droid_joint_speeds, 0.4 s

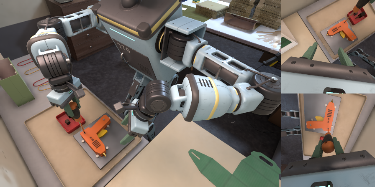R joints 118 -6 -84 67 -89 95 140, 503 101 221, 0 1 -100, 92 40 1, 32. L joints 117 85 -91 132 -91 61 4, 425 304 206, 36 -34 -87, -70 -72 -1, 68. Torso joints 423. Base. Camera 606 555 712, -50 -49 -71, -70 71 1

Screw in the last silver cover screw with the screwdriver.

[0.03, 0.01, 0.02, 0.01, 0.02, 0.02, 0.72, 0.99, 0.00, 0.00, 0.00, 0.01, 0.00, 0.00, 0.01, 0.38, 0.000, 0.000, 0.000, 0.000]
